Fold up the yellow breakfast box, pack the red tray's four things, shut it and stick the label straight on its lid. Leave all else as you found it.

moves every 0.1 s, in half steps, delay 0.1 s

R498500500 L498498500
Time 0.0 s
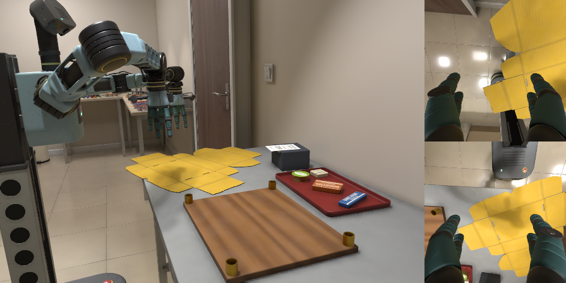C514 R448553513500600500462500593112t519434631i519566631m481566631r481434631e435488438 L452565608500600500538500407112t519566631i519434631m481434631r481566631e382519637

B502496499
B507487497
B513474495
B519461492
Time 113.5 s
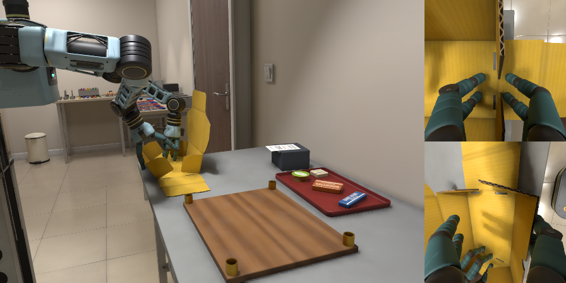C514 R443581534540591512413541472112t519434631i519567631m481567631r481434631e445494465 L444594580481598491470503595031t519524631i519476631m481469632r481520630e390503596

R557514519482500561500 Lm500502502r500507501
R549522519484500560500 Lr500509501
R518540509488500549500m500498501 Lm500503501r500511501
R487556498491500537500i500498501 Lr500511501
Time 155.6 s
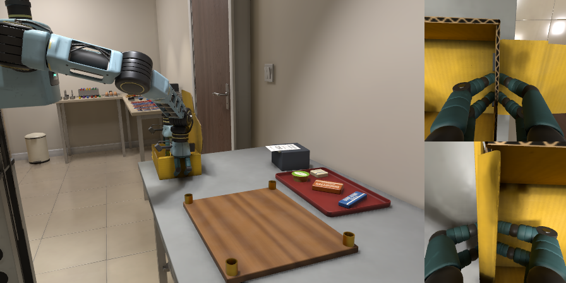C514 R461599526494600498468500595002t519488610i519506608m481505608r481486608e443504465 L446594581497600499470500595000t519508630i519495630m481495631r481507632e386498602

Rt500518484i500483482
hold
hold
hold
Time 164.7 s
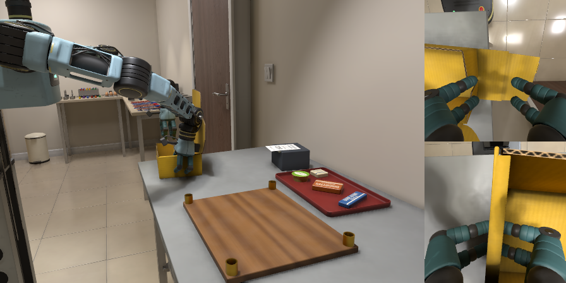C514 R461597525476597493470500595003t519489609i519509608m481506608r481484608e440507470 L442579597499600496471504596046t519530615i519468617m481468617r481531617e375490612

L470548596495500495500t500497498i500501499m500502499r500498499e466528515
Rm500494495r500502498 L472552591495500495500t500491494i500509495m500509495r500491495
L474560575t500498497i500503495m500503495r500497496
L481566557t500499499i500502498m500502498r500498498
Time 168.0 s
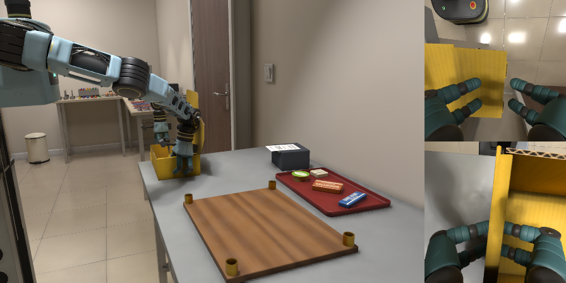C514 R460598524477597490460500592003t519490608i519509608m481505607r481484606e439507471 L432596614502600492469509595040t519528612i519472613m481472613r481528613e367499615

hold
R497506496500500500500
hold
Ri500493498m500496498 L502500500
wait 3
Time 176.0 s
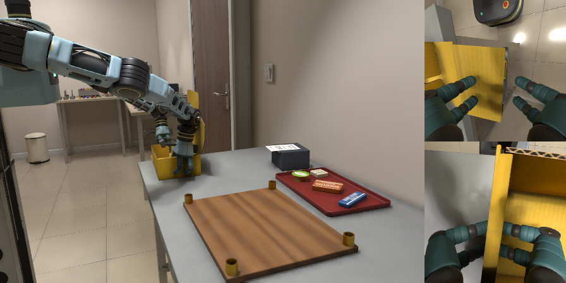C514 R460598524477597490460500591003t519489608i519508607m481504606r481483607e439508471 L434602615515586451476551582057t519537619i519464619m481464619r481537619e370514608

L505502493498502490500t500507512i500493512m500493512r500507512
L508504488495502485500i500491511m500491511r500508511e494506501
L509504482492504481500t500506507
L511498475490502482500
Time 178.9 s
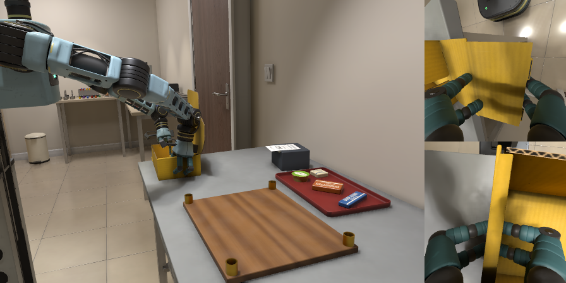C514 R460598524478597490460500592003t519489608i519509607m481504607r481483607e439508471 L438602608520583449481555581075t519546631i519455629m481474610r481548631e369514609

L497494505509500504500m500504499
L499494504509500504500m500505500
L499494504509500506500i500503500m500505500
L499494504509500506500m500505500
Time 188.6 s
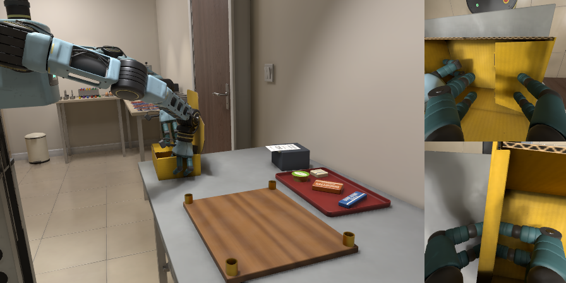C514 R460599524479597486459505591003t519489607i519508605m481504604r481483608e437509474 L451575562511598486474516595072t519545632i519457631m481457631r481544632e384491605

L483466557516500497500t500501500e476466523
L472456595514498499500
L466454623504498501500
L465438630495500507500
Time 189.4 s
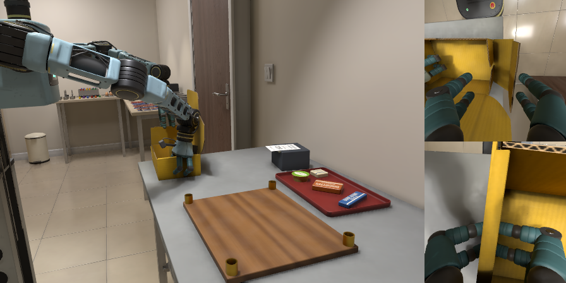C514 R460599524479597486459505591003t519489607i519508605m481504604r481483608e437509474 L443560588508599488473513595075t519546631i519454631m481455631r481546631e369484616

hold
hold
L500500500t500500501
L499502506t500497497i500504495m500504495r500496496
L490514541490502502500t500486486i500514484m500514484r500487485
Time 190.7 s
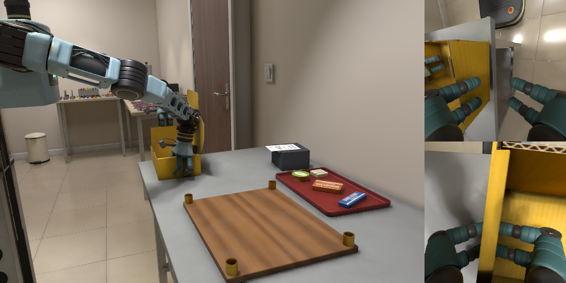C514 R460599524479597486459505591003t519489607i519508605m481504604r481483608e437509474 L440579602513586451477551583039t519528614i519472614m481472614r481528615e365500616

L528516398476498493500t500491495i500513494m500513494r500487494e523524485
L532496387480498494500
L531492390t500505501i500493501m500493501r500506500
L526500409504500499500i500487503m500487503
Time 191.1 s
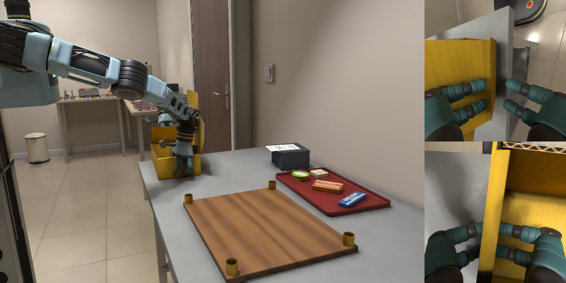C514 R460599524479597486459505591003t519489607i519508605m481504604r481483608e437509474 L444582587517579441478562576020t519520609i519483609m481484609r481517610e368503614

L521510431523500503500i500485504m500484504
L515518452540500508500i500489503m500488503
L509524465555500509500
L506524478561498510500m500497500e556448476
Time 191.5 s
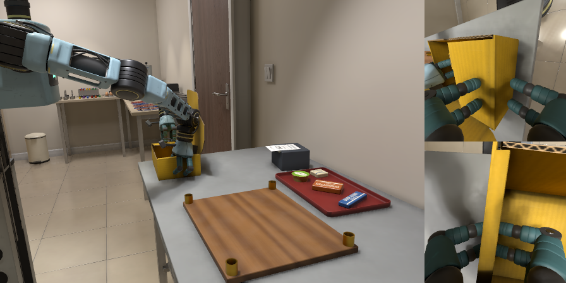C514 R460599524479597486459505591003t519489607i519508605m481504604r481483608e437509474 L447584577515585450477553582040t519528612i519472613m481471613r481528612e373500612

L503526487565498509500m500500499e567448466
L503526495564498512500m500501499e572452455
L500530500562500514500i500496500m500501499
L496540501548504523500
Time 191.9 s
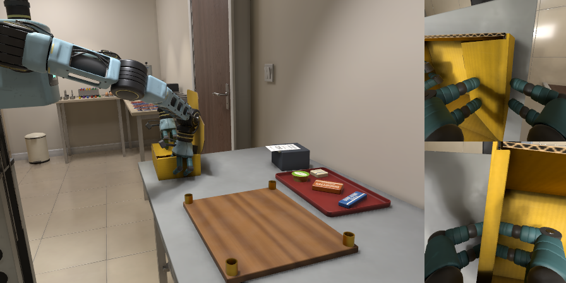C514 R460599524479597486459505591003t519489607i519508605m481504604r481483608e437509474 L447588575510597480474522594041t519528612i519471613m481471613r481528612e382493607

L493548504533506532500
L492540502518506529500i500496499
L494526499i500497499
hold
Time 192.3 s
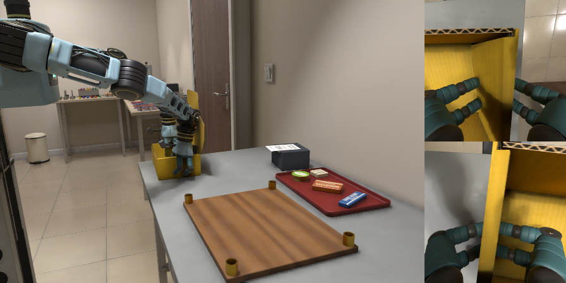C514 R460599524479597486459505591003t519489607i519508605m481504604r481483608e437509474 L446594576495600497476501597041t519528612i519471613m481472612r481528612e390496598

hold
L498502500
hold
Lt500497497i500498500r500497497
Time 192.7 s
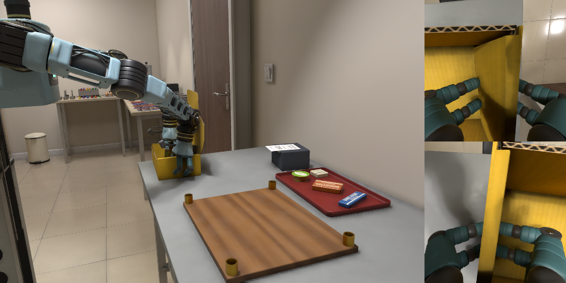C514 R460599524479597486459505591003t519489607i519508605m481504604r481483608e437509474 L446595576493600498476500597040t519528612i519471613m481472612r481528612e390496598

L497504505500506500500i500499500
L495508507500514500500i500499500
L496512509500520500500t500499500i500503499m500503499r500499500
L498514509500522500500t500498500i500506498m500506498r500496500
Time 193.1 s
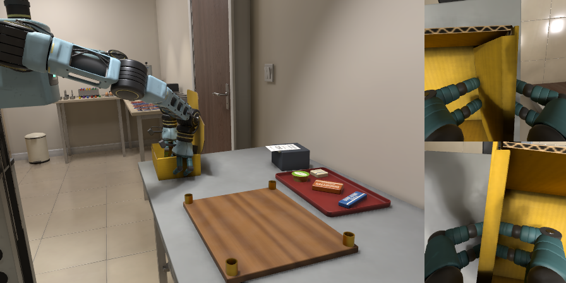C514 R460599524479597486459505591003t519489607i519508605m481504604r481483608e437509474 L445596577493600498480500598038t519525610i519471613m481472612r481526610e390497598

L497516507500524500500
L499518504500524500500t500498499i500506497m500505497r500496498
L498520502502520500500t500501499i500502497m500499498r500501499
L496524503502516500500t500501500m500498499
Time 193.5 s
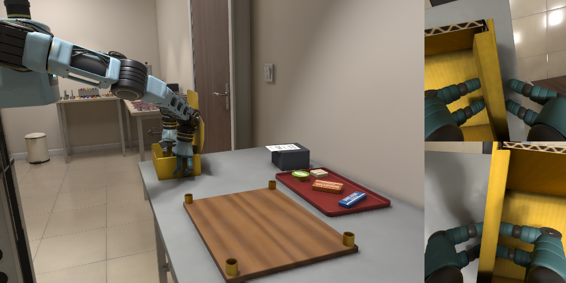C514 R460599524479597486459504591003t519489607i519508605m481504604r481483608e437509474 L445598577493600499492500600033t519523609i519474610m481478610r481522609e390498598

L496528503r500502500
L497530505502508500500r500501500
L495530507
L495528507502506502500
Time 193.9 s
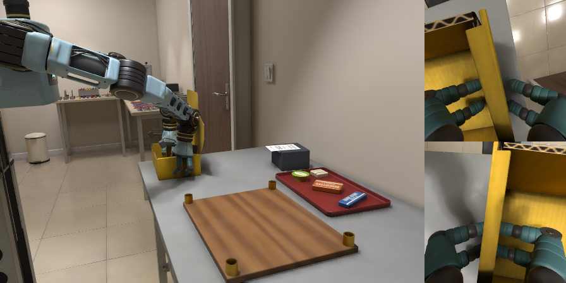C514 R460599524479597486459505591003t519489607i519508605m481504604r481483608e436509475 L445599577494600499496501600033t519525609i519476608m481476609r481525610e390500597

hold
Li500500501
Lr500499499
Li500500502
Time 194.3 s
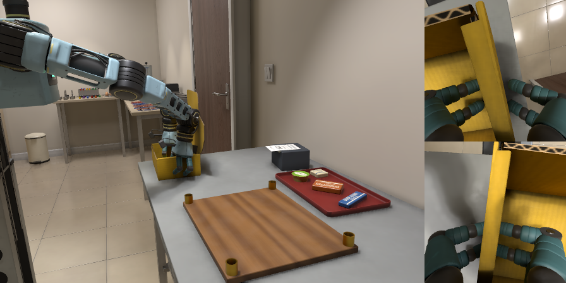C514 R460599524479597486459505591003t519489607i519508605m481504604r481483608e436509475 L446599577493600498496502600033t519525609i519475609m481476609r481525610e390500597

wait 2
L494518509508496500500t500495500i500501501m500505500r500499500
L494514509515488501500r500500501
L494508509519480502500t500495499i500501500m500505500r500500501
R499514496 L496502509521476504500t500495499m500505500r500500499e510502488
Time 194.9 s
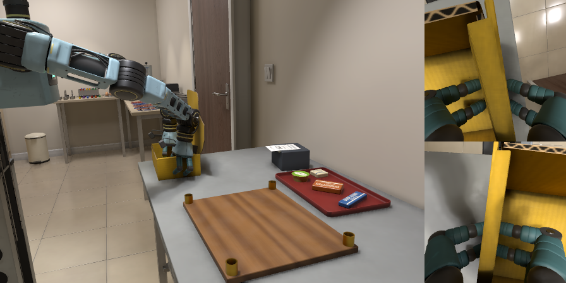C514 R460599524479597486459505591003t519489607i519508605m481504604r481483608e437509475 L445600577492600501490498599028t519520609i519475609m481479609r481525610e391500596

L496498511521472502500t500495500m500500499r500501500e508500490
L498496511521472502500t500495500m500501499
L500496508516478501500t500498498i500506498m500508496r500494498
Lt500493493i500516491m500519488r500484491
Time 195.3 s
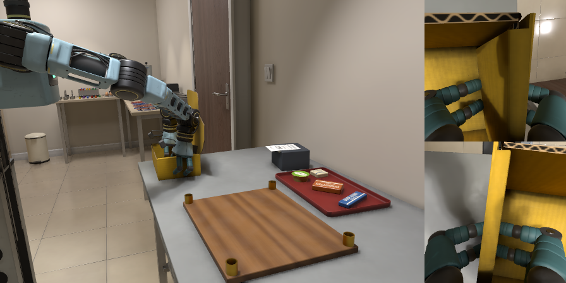C514 R460599524479597486459505591003t519489607i519508605m481504604r481483608e437509475 L445599578490599509476489597025t519516610i519475609m481475610r481525610e392500595

Lt500487488i500523483m500527479r500477484
Lt500486488i500522483m500526478
Lt500486491i500516490m500520485r500488492
Lt500487490i500509496m500512495r500489492
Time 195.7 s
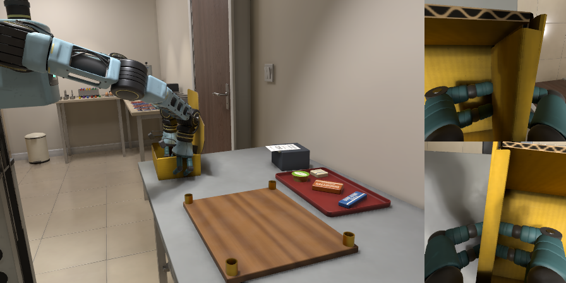C514 R460599524479597486459504591003t519489607i519508604m481504604r481483608e437509474 L445599579489599512475485596003t519512606i519493601m481493601r481513604e393500594

Lt500486490i500507498m500511497r500488492
L502498498r500487491
Lt500486489i500508496m500511495
hold
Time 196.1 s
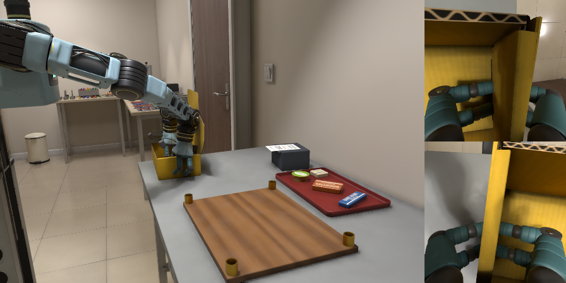C514 R460599524479597486459504591003t519489607i519508604m481504604r481483608e437509474 L445599579490599512475486596002t519511607i519492603m481493604r481512606e392499594

L501500496494496499500
L501500496487496497500t500486487r500488489
L501500494481496496500
L501500494476496495500
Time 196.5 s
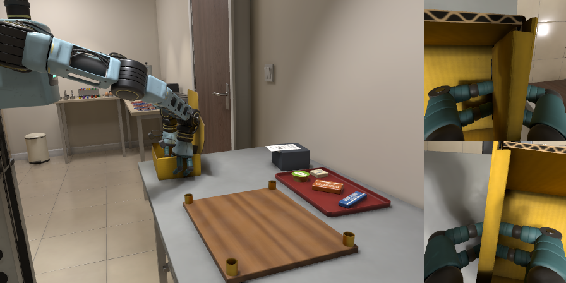C514 R460599524479597486459504591003t519489607i519508604m481504604r481483608e437509474 L445599579491599508474490596002t519511607i519492604m481493604r481512606e391500596

L501498494474496495500
L501498496474494495500t500486485r500487488
L501498496481494496500
hold
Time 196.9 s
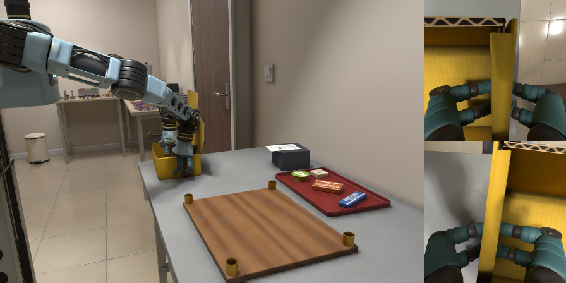C514 R460599524479597486459505591003t519489607i519508604m481504604r481483608e437509474 L445599579495600497474502596003t519511607i519492605m481492606r481512607e388501599

L501500496492496500500
hold
hold
hold
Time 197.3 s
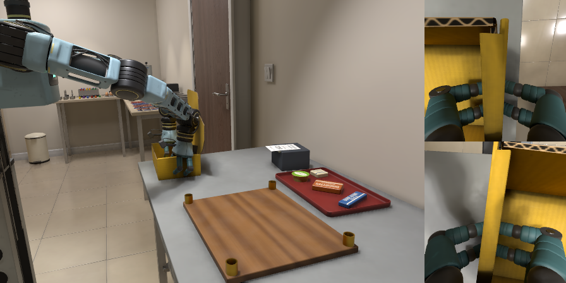C514 R460599524479597486459505591003t519489607i519508604m481504604r481483608e437509474 L445599579496600494473505596003t519511607i519492605m481492606r481511606e387501600

L500502498509498506500t500487487i500508494m500511492r500489490
L500504500520500508500t500489490i500504497m500507496r500493494
L500506500518506507500t500491491i500501499m500505498r500496496
L501510496509514504500t500492492i500500499m500503499r500498497
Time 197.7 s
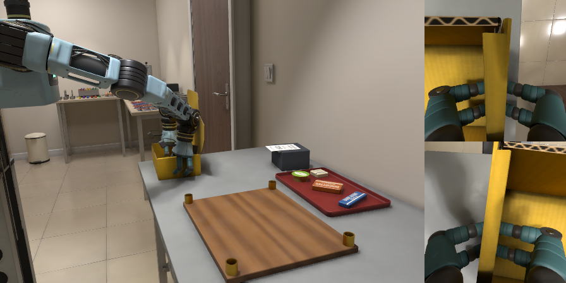C514 R460599524479597486459505591003t519489607i519508604m481504604r481483608e437509474 L445599579494600500474499597004t519510607i519490606m481491607r481511606e389500599

L500512492501520504500t500493493i500500501m500503499r500499498
L502516489496524503500t500494494m500502499r500500499
L502518489496522503500t500495495i500500501m500501500
L502518489498520502500t500498500i500503497m500503497r500498498
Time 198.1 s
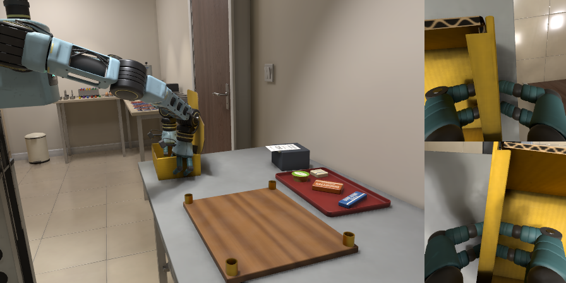C514 R460599524479597486459505591003t519489607i519508604m481504604r481483608e437509474 L445599579495600498484501599005t519509605i519488607m481491607r481514606e388501599

L500520492503516504500i500503497e513508483
L500522492503516505500r500498498
L500524492503516505500i500503498m500501499
L500526492503516505500i500503498
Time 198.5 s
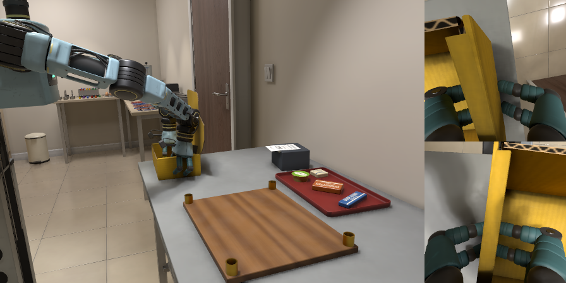C514 R460599524479597486459505591003t519489607i519508605m481504604r481483608e437509475 L445600579495600498491501600005t519509606i519488606m481493605r481516606e389501598

L499526494
Lt500499500
Li500503498
hold
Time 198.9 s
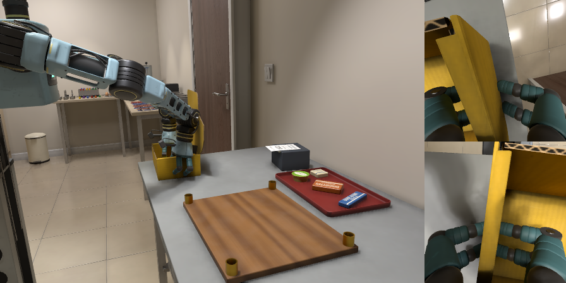C514 R460599524479597486459505591003t519489607i519508605m481504604r481482608e437509475 L445600579496600499495501600006t519509606i519487606m481493605r481516606e389501598

hold
R501510496505506495500t500504499i500496499m500498499r500501500 L497526495503506505500i500502499r500498499
R501504496508510488500t500499500i500499500m500499500r500499500 Lt500500499i500500501r500499500
R501500494511514483500t500498500i500502500m500502500r500498500 L497526495501508506500t500502500i500498500m500498500r500502500
R502494491512516481500t500496500i500504501m500504500r500496500 Lt500504500i500496500m500495500r500504500
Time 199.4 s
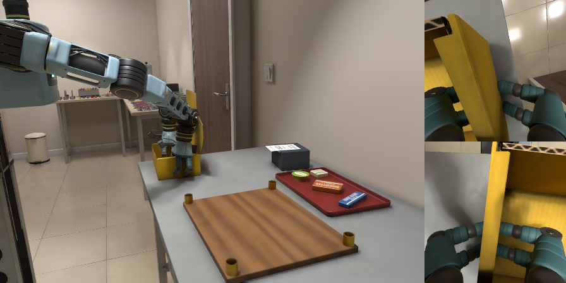C514 R460599524483598489463504593006t519487608i519509605m481505605r481481608e439508471 L445600579496600499496501600007t519510606i519486607m481493605r481518606e389501598

R502490491514518481500t500491500i500511502m500515501r500493502 L497526495501508506500t500508501i500494500m500491501r500506501
R504486491514518481500t500490501i500513503m500518502r500495501 Lt500509502i500494502m500491503r500506502
Rt500494501i500511503m500518502r500499500 Lt500506502i500497502m500492503r500504502
R502494498i500506502m500508502r500501500 Lt500503502m500495503r500499502
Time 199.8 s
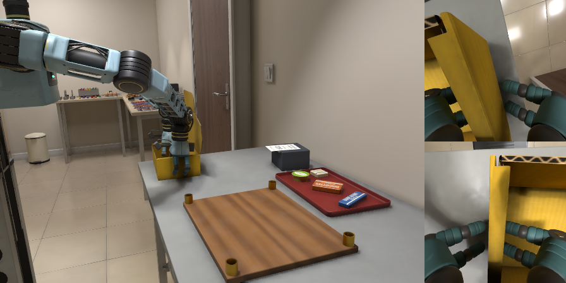C514 R460597523492600496471501596027t519478608i519521607m481521607r481476609e444503463 L446600578496600499499501600022t519518608i519480608m481484607r481524608e389501598

Ri500502502m500502502 L495526497504502507500i500500501m500497502r500496501
Ri500500501m500499501
hold
hold
hold
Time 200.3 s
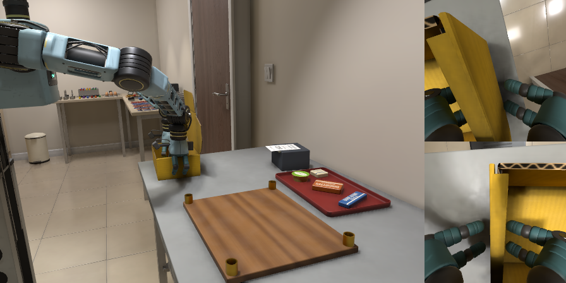C514 R460596523493600498472500596028t519478609i519522609m481523609r481478609e444502462 L446600578496600499499501600023t519519609i519480609m481481609r481520609e389501598

hold
R505504503
hold
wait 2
Lr500499500
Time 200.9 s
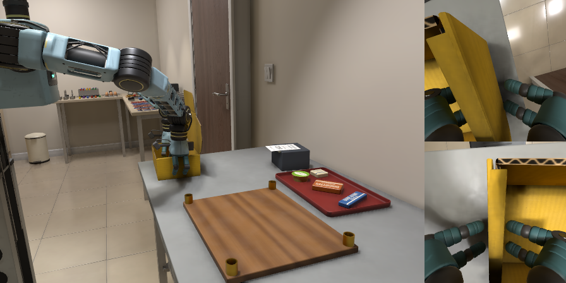C514 R460597523493600498472500596028t519478609i519522609m481523609r481478609e444502463 L446600578496600499499501600023t519519609i519480609m481481609r481520609e389501598

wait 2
Rt500498500i500502500m500501500r500498500 L495518497501492506500t500505500i500496500m500495500r500504500
R502502502502502500500 L496510499501482506500r500505500
R500502502 L496502501501474506500
L496494503503470505500t500501500r500502500
R498500500500502500500 L497486505503468505500
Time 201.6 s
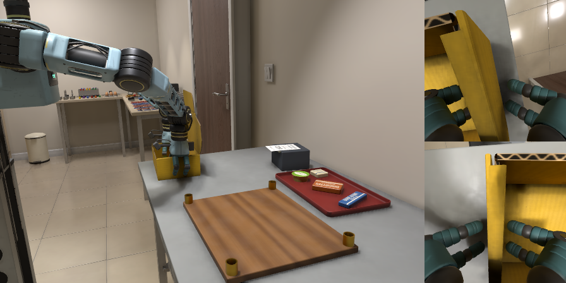C514 R461597524493600498473500596032t519476609i519524609m481524609r481476609e444502463 L446600578495600499491501600031t519524609i519477609m481477609r481524609e389501599

L497480505501468506500
R496498499 L496482503501476504500
hold
hold
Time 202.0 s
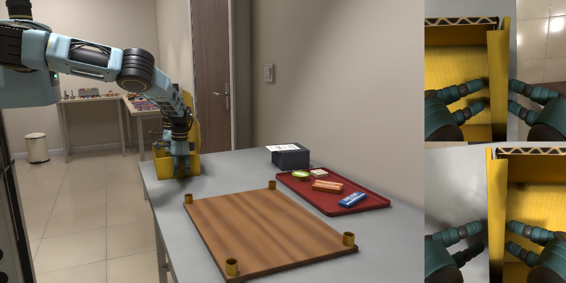C514 R461597524493600498474500596032t519476609i519524609m481524609r481476609e444502462 L446597579493600498476500597031t519524609i519476609m481476609r481524609e388499600

L498498498500498500500
hold
hold
hold
hold
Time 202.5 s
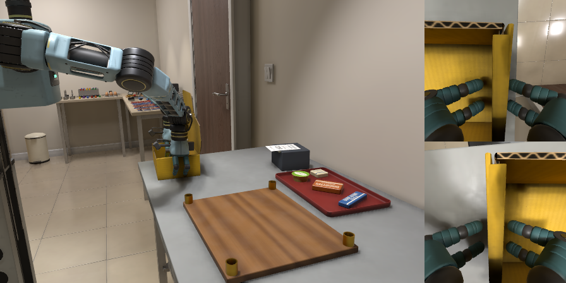C514 R461597524493600498474500596032t519476609i519524609m481524609r481476609e444502462 L445597579493600498474500597031t519524609i519476609m481476609r481524609e388499600

R495500497
R493498497 L496500499
hold
hold
hold
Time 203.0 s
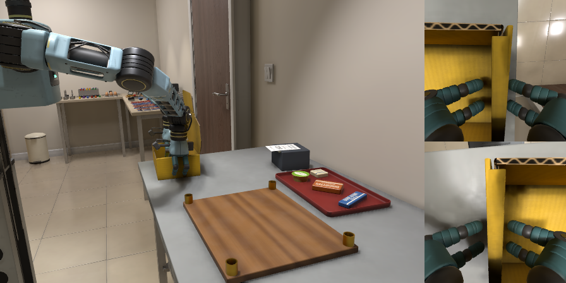C514 R460597524493600498474500596032t519476609i519524609m481524609r481476609e444502462 L445597579493600498474500597031t519524609i519476609m481476609r481524609e388499600

R498512500500482500500e493506516
R498522500500464500500
R498526502500462500500
R498522500500472500500
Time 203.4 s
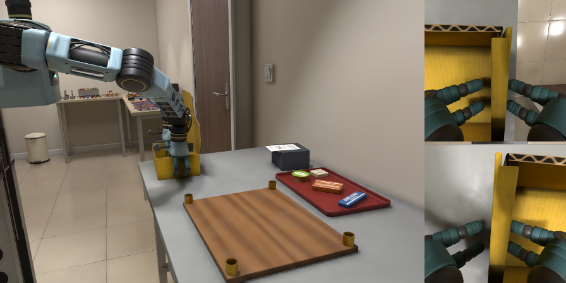C514 R460599524493600497462500592032t519476609i519524609m481524609r481476609e443503464 L445597579493600498474500597031t519524609i519476609m481476609r481524609e388499600

R498520498500482500500
R498522498500488500500
R498526498498490502500
R495528497498490502500
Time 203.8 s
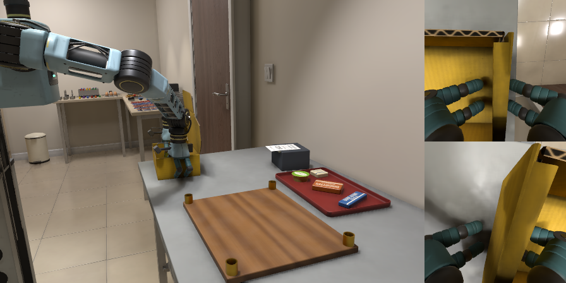C514 R460600524495600498454499589032t519476609i519524609m481524609r481476609e443503465 L445597579493600498474500597031t519524609i519476609m481476609r481524609e388499599

R495528497
R495526495496496503500
hold
hold
R495514495496512503500 L502498502
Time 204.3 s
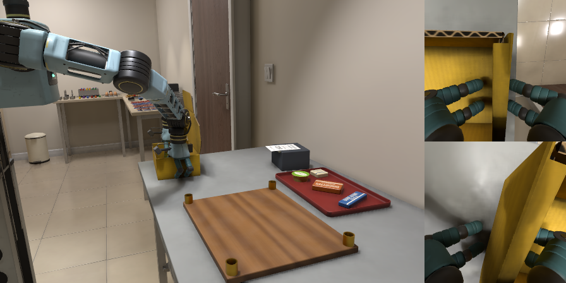C514 R460600525495600498452499588032t519476609i519524609m481524609r481476609e443504465 L445597579493600498474500597031t519524609i519476609m481476609r481524609e388500599

R496502493497524505500 L502494502
R496492493497536505500 L502490502
R496478493498538502500 L500484500
R496452493498532502500 L500464498
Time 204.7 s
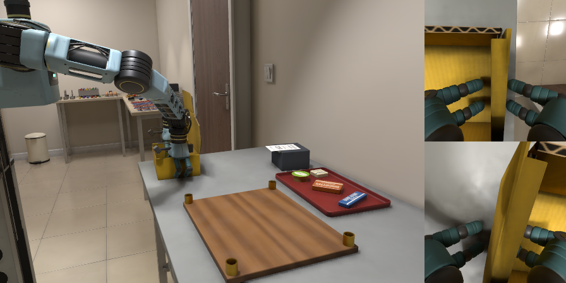C514 R460599524494600498462500593032t519476609i519524609m481524609r481476609e444503464 L445596579493600498474500597031t519524609i519476609m481476609r481524609e388499600

R498424492500522502500e518448478 L497442496e497462513
R498400488500512500500 L496418499
R497394474500506500500 L494410501
R497408435502502498500 L493420504499500496500
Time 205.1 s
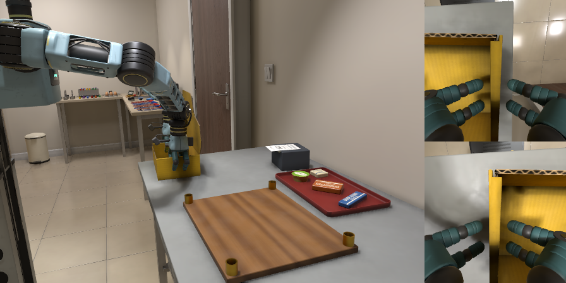C514 R460589523494600498473500596032t519476609i519524609m481524609r481476609e447494459 L445588579493600499474500597031t519524609i519476609m481476609r481524609e386492603

R497430394504502497500 L491438504499500494500
R498448360505500495500 L486454503498500492500
R496458340505500495500 L486464503498500492500
R495462334505500495500e477452337 L485468505498500492500
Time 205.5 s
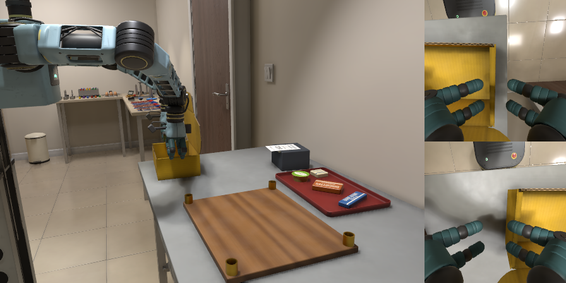C514 R460578508496600501474498597032t519476609i519524609m481524609r481476609e449485438 L444578580497600498474501597031t519524609i519476609m481476609r481524609e382487607

R493464334505500495500e460470333 L485470505498500492500e475480517
R493466334505500495500e441486332 L483470508498500490500
R491466336505500495500e420508328 L483468508498500490500
R493468334505500495500e399520333 L485468505498500490500
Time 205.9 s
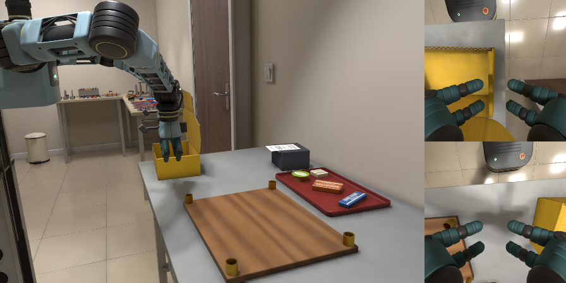C514 R460572483499600504474496596032t519476609i519524609m481524609r481476609e441482412 L442573581501600497474503597031t519524609i519476609m481476609r481524609e377483611

R494468332505500493500 L485470505498500490500
R497466333505500493500 L485470505498500492500
R494468342505500493500 L485470507498500492500
R495476383 L489478506
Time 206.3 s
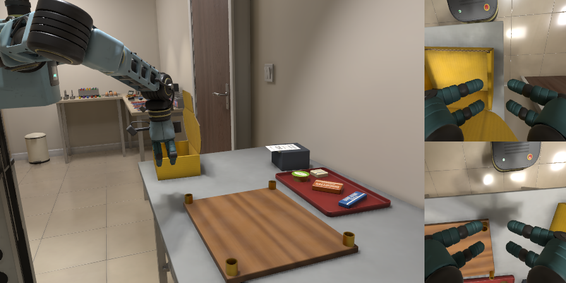C514 R460567458503600508474493596032t519476609i519524609m481524609r481476609e421486388 L440569582507600496475505597031t519524609i519476609m481476609r481524609e373482614

hold
L496496503498500498500
L498500502
R499500496
